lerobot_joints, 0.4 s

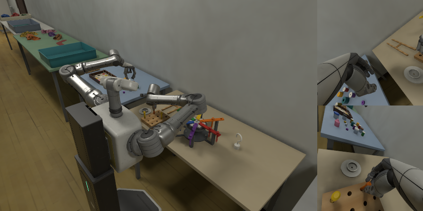R joints 99 17 -83 111 57 -67 79, 491 246 89, 0 0 -100, 71 70 0, 11, tips 16 37 135, 25 64 135, 6 64 136, -11 43 68. L joints 103 121 -86 125 98 -64 26, 472 522 247, 0 0 -100, -100 4 0, 28, tips 15 -28 134, 26 -73 136, 7 -73 135, -11 -43 71. Torso joints 564. Base. Camera -362 -841 952, 54 66 -52, 77 -64 -1
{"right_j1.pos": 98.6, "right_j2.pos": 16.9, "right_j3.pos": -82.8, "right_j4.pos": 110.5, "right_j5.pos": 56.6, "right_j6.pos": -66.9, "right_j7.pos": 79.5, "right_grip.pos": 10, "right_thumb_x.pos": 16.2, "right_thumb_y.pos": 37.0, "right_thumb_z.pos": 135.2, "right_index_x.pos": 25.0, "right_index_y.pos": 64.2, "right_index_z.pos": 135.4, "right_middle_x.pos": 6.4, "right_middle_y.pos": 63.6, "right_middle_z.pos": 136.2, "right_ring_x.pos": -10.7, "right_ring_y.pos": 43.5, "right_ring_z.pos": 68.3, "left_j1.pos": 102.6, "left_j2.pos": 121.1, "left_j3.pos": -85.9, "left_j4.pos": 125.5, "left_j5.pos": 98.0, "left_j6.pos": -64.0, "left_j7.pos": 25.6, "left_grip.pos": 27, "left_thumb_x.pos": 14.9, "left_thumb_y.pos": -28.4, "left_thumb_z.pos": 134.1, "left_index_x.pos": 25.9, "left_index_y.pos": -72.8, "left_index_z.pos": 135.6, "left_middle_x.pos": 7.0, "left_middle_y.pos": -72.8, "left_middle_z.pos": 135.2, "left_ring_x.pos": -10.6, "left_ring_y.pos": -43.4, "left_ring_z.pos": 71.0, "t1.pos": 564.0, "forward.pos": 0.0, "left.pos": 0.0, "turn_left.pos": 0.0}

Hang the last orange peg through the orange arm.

{"right_j1.pos": 103.0, "right_j2.pos": 18.9, "right_j3.pos": -78.2, "right_j4.pos": 110.3, "right_j5.pos": 63.7, "right_j6.pos": -68.5, "right_j7.pos": 76.7, "right_grip.pos": 0, "right_thumb_x.pos": 17.0, "right_thumb_y.pos": 41.0, "right_thumb_z.pos": 134.3, "right_index_x.pos": 24.8, "right_index_y.pos": 62.6, "right_index_z.pos": 135.5, "right_middle_x.pos": 6.3, "right_middle_y.pos": 61.9, "right_middle_z.pos": 135.4, "right_ring_x.pos": -10.7, "right_ring_y.pos": 43.5, "right_ring_z.pos": 68.2, "left_j1.pos": 102.7, "left_j2.pos": 121.1, "left_j3.pos": -85.8, "left_j4.pos": 125.4, "left_j5.pos": 98.0, "left_j6.pos": -64.1, "left_j7.pos": 25.6, "left_grip.pos": 28, "left_thumb_x.pos": 15.1, "left_thumb_y.pos": -28.7, "left_thumb_z.pos": 134.1, "left_index_x.pos": 25.9, "left_index_y.pos": -72.9, "left_index_z.pos": 135.6, "left_middle_x.pos": 6.9, "left_middle_y.pos": -72.0, "left_middle_z.pos": 135.1, "left_ring_x.pos": -10.6, "left_ring_y.pos": -43.2, "left_ring_z.pos": 71.1, "t1.pos": 563.2, "forward.pos": 0.0, "left.pos": 0.0, "turn_left.pos": 0.0}
